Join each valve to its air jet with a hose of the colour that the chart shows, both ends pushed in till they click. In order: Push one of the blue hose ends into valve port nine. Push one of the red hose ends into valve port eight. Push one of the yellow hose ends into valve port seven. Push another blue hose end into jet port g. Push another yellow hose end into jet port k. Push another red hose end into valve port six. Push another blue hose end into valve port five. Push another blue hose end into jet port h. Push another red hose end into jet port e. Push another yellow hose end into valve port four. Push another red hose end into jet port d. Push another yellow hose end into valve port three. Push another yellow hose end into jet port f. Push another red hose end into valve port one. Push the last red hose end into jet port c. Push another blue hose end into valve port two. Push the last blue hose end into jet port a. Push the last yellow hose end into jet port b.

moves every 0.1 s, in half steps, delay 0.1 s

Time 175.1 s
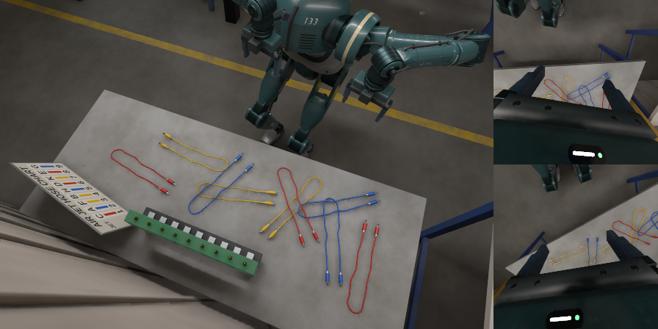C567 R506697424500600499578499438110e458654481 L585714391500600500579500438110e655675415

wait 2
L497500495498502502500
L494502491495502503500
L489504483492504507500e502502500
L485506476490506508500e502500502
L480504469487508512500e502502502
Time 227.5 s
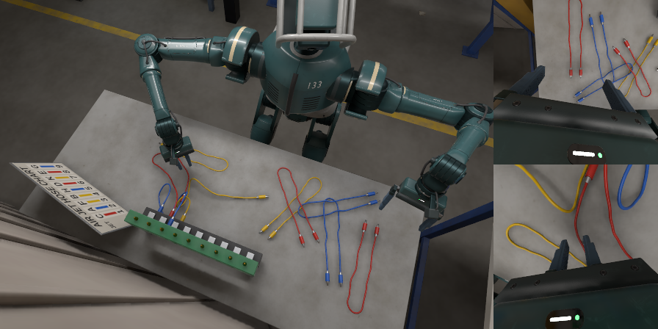C567 R432776367510597478408501462028e408706451 L607729306482594471415500553110e664704373

hold
hold
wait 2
R502504492504502503488
R503510484507504504500
R507520477511504504500
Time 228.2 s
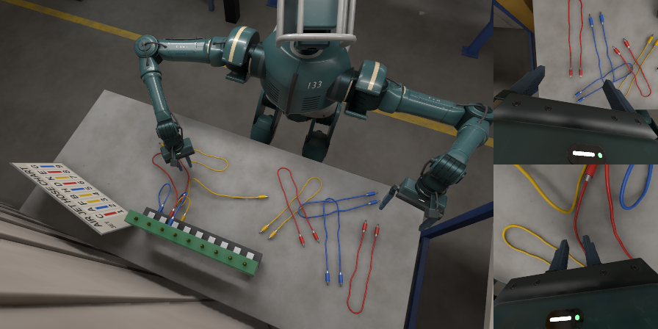C567 R432777367509597479407500463024e408707449 L607729307482594471415500553110e664704373

R505528477513504507500
R504526482e501502455
R504520491
R501510496500502500500
hold
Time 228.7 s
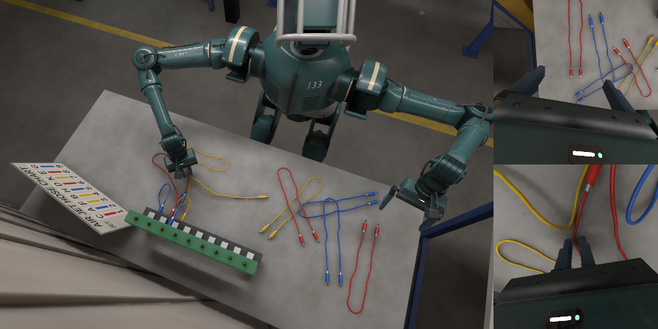C567 R433783362505599486406500465016e407708438 L607729306482594471415500553110e664704373

R500500500
hold
R500500502500500500484
R500500502500498500500
R502500502
hold
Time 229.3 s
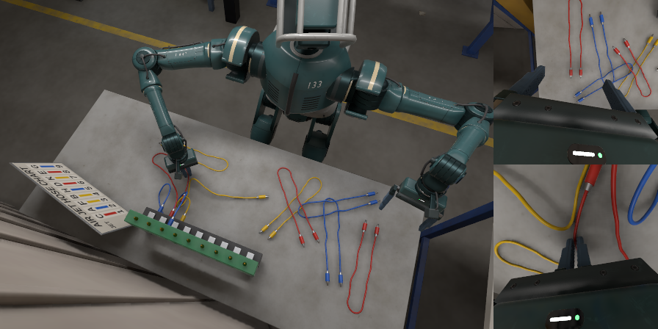C567 R433784362505599487406500465005e407708438 L607729306482594471415500553110e664704373

hold
hold
R501494504498510500500
R501484513494520499500
R504472531488532498500
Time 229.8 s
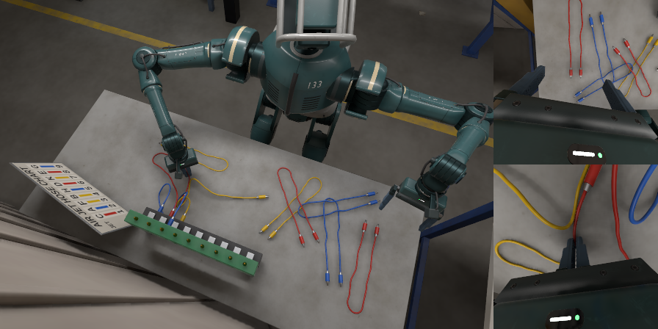C567 R434783362505599486405500468004e407708438 L607729306482594471415500553110e664704373

R508464549484538497500
R512462560484526497500
R513466564486504497500
R513472564486474497500
R514476558489450496500
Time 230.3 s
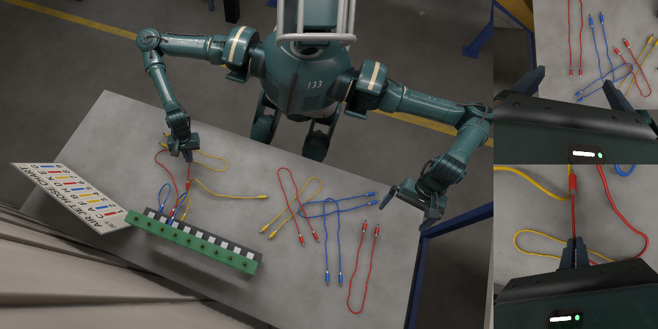C567 R436775375503596473401500489004e409706460 L607729306482594471415500553110e664704373

R514480548493436496500
R515484538495432495500
R513490533497430495500
R510494531500430498500
R509502526502430502500
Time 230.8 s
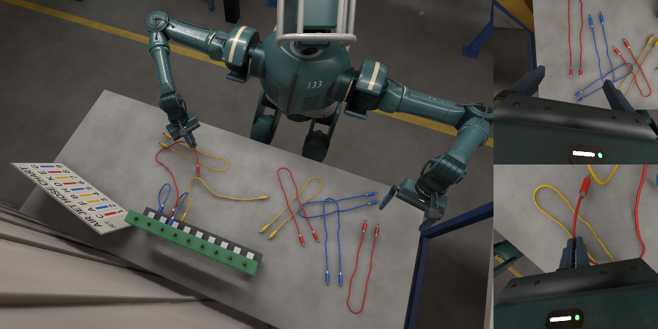C567 R440770388522594473422500438004e415704476 L607729306482594471415500553110e664704373

R510510522503428505500
R506520518506430509500
R503530513507434514500
R503538507506444520500
R501544504504458521500
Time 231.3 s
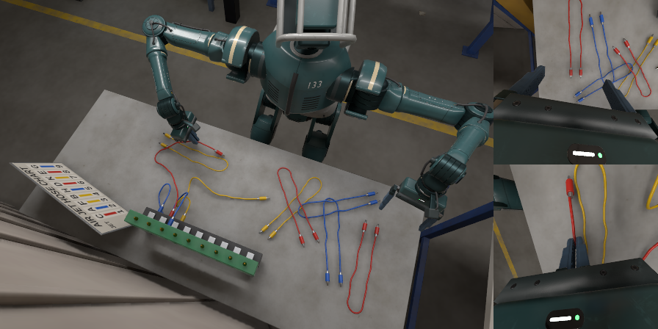C567 R442773393526596493474500403004e412704469 L607729306482594471415500553110e664704373

R500536502503474517500
R500524502499488512500
R500510500499496506500
R502502500
R500500500500500500500
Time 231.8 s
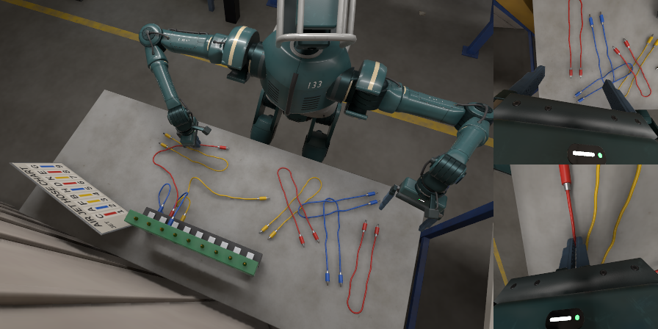C567 R442781394514599499496500400004e410706463 L607729306482594471415500553110e664704373

hold
hold
R500500500500500500524
hold
hold
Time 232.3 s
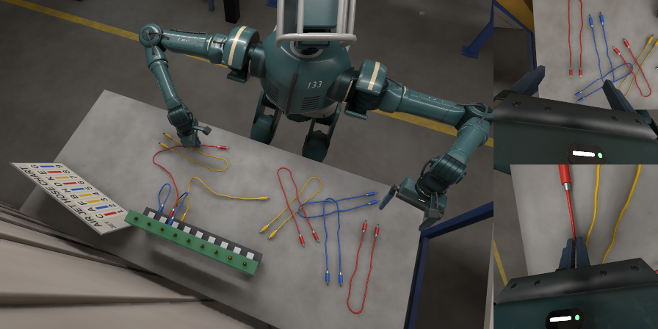C567 R442781394514599499497500400010e410706463 L607729306482594471415500553110e664704373

hold
hold
hold
R500498500
R500484500
R502466498
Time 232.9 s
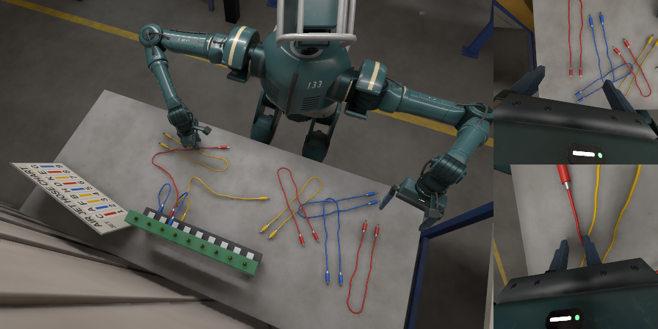C567 R442781394514599500497500400028e410706463 L607729306482594471415500553110e664704373

R513442484501500496500
R531426468500500492500
R554438446501498488500e485492437 Le500502500
R572460429499496484500e481490406
R580476419500496482500
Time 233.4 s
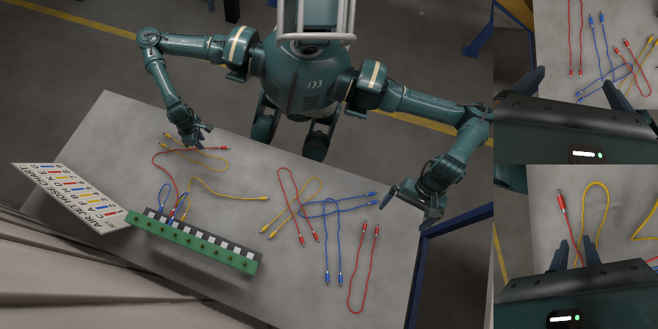C567 R450766386521598500498500400028e409705457 L607729307482594471415500553110e664704373

R584486420500498480500
R584490420500498480500
R583494417498498479500
R585496418498498479500
R585498418498498479500e526512403
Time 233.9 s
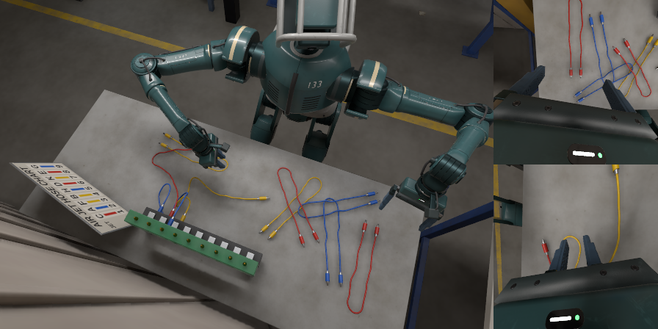C567 R473763364538593501500500400028e408705428 L607729306482594471415500553110e664704373

R583498417500498480500e532508407
R582504419500498480500
R584512422498498479500
R581522427498498479500
R560542447499498485500
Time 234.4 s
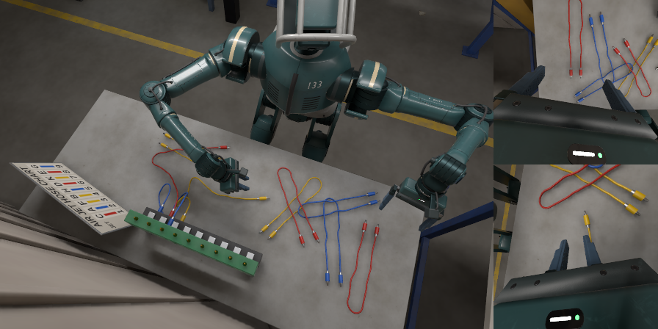C567 R495764342554584502503501400028e418710403 L607729306482594471415500553110e664705373

R537560471499500494500
R519554490
R507536497
R500518500498500500500
hold
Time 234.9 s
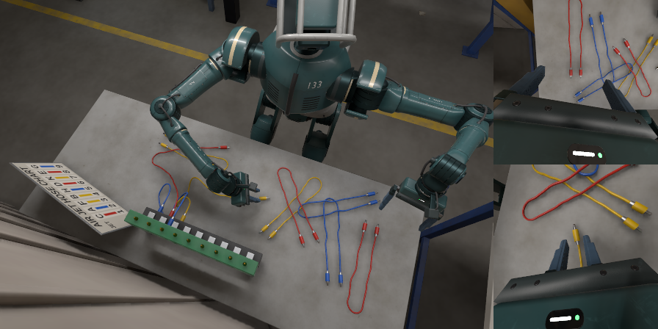C567 R503775337558581503503501400028e425718394 L607729306482594471415500553110e664705373

hold
R500500500
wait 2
R508506500
R514512501500498500500
R520522500
R523530499500498498500
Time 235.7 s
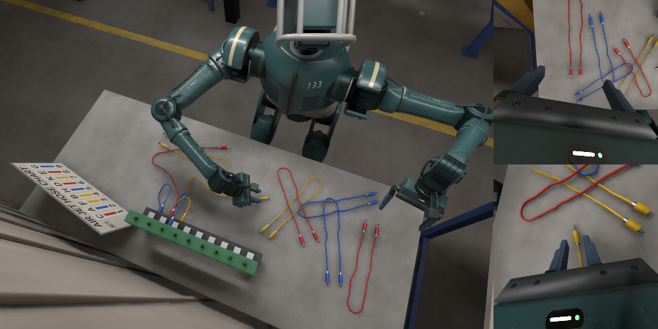C567 R504777337558581503504500400028e426720394 L607729306482594471415500553110e664705373

R518528500
R510520502
R504510501
hold
hold
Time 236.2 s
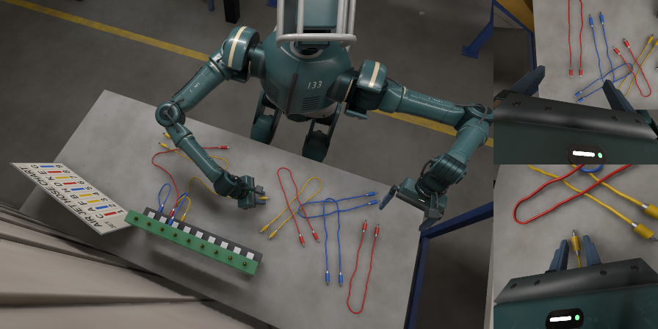C567 R508782337559581503505500400028e428723392 L607729306482594471415500553110e664705373

hold
R500500500500500500472
hold
hold
hold
hold
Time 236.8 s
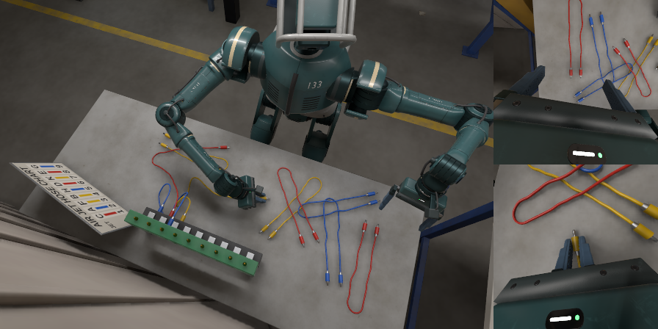C567 R508782337559581503505500400013e429723392 L607729306482594471415500553110e664705373

hold
R496492499
R490476500
R476448499500504502500e481464510
R458416497499508504500
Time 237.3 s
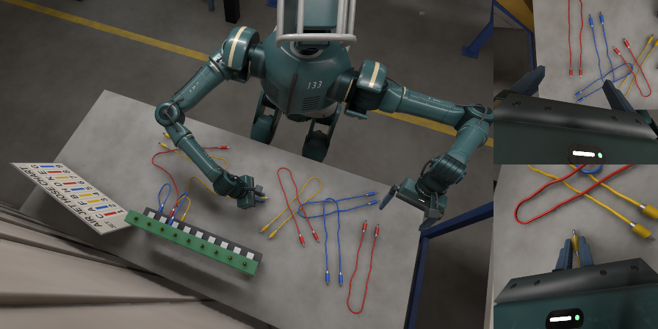C567 R507780337559581503505500400013e428722392 L607729306482594471415500553110e664705373

R432410494500524508500
R406424492501548513500
R388444489505568517500
R382462489508578520500
R378470489508584520500
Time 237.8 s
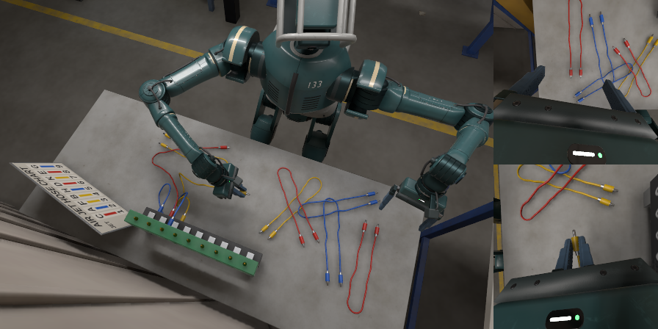C567 R487761335549586486472500404013e417707405 L607729306482594471415500553110e664704373

R375474490509586514500e475458560
R375472492505586507500e479468559
R375472490500586502500
R375472490494588499500
R377470491486586497500
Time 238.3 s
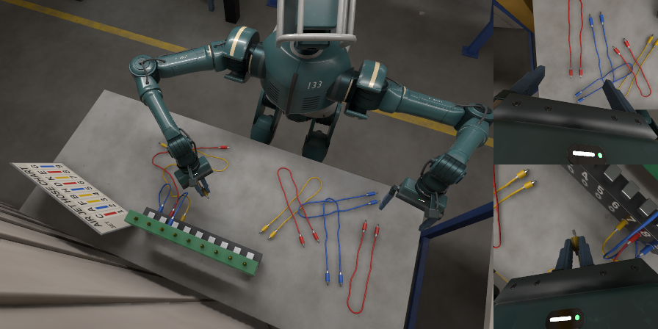C567 R454753333520591463412500453013e410699421 L607729306482594471415500553110e664705373

R376470488480584498500
R373472481477584501500
R386482470481572504500
R410494452487550503500e507492469
R442504447493526503500e509494457 Le502496502
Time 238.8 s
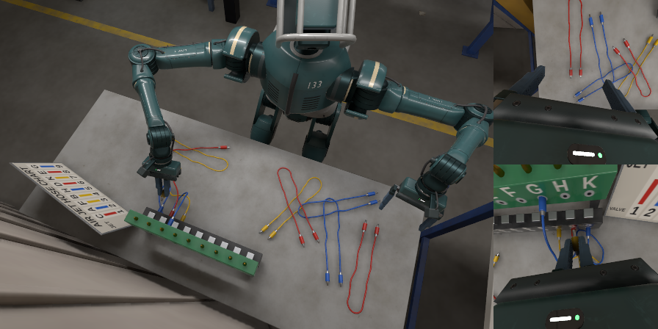C567 R421745328485583446403500526013e408699431 L607729306482594471415500553110e664705373

R470506457
R489508473
hold
R501500496500500500500
hold
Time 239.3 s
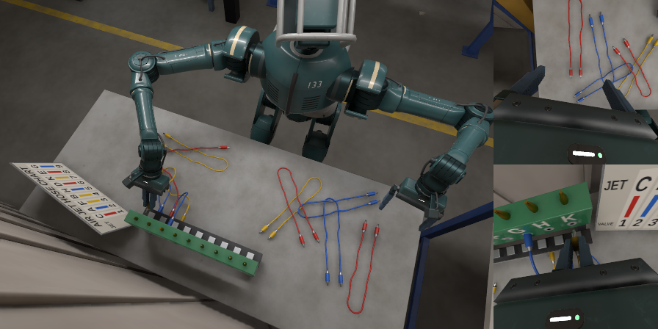C567 R412747319478581445407500537013e410698423 L607729306482594471415500553110e664704373

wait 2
R500500498
R499500494
R498500489
R496500489
R496500489
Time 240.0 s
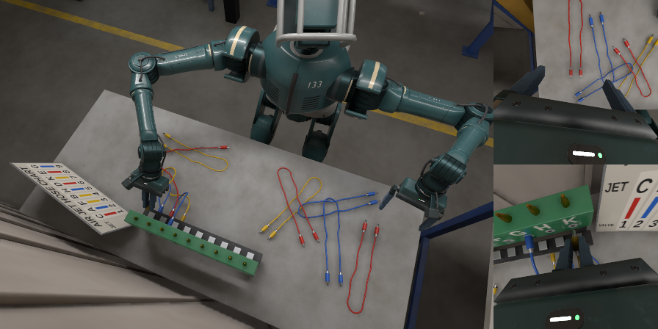C567 R412746318478581445407500537013e410698422 L607729306482594471415500553110e664704373

R494500491
R496500489498500502500
R496498489
R497496487
R495496485
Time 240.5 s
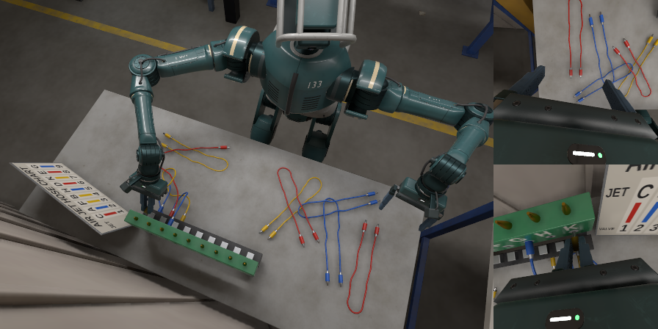C567 R411747315478581445407500537013e411698420 L607729307482594471415500553110e664704373

R494496482496500501500
R495496485
R494496480
R492496478
R491496474493500503500
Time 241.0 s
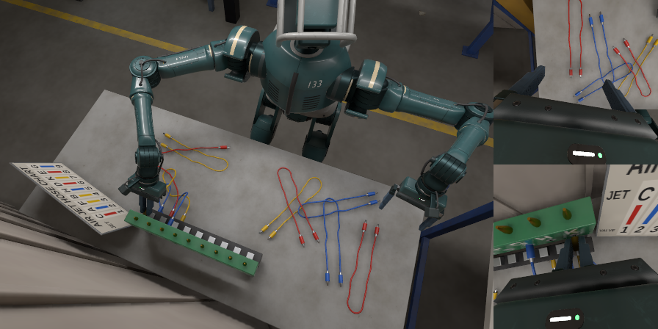C567 R410747314478581446407500537013e411698418 L607729307482594471415500553110e664704373

R491496476
R490496471
R487496467491500502500
R499504496500500500500
hold
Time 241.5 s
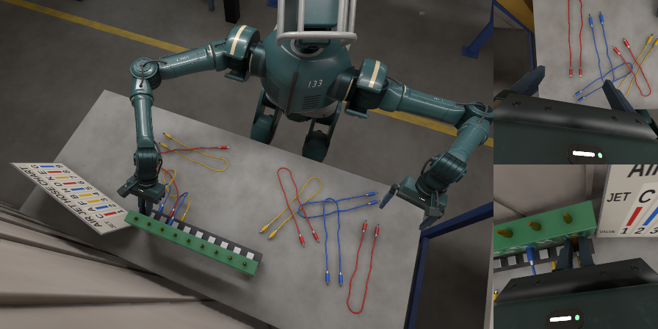C567 R410747313478582447407500537013e412699416 L607728307482594470415500553110e664704373

hold
hold
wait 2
R500504498
R502504500
hold
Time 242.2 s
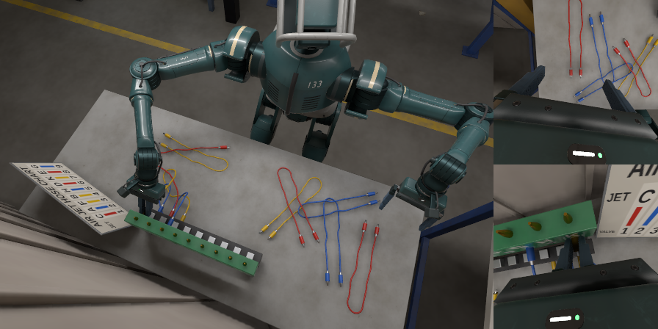C567 R410747313478582446407499537013e412699417 L607729307482594471415500553110e664704373

hold
R502504500500500500515
hold
hold
hold
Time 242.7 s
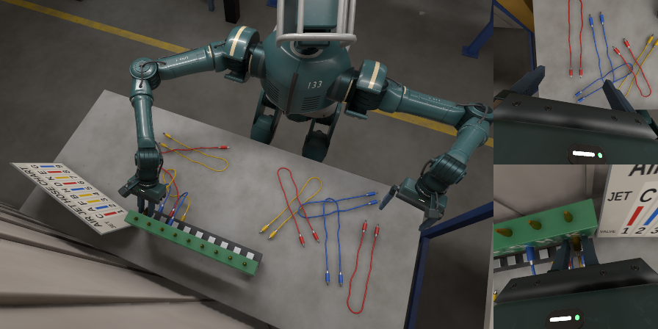C567 R410747313478581446407499537028e411699417 L607729306482594471415500553110e664704373

R500498502
R503490513
R513478523
R542466535500496500500
R572462538500490500500
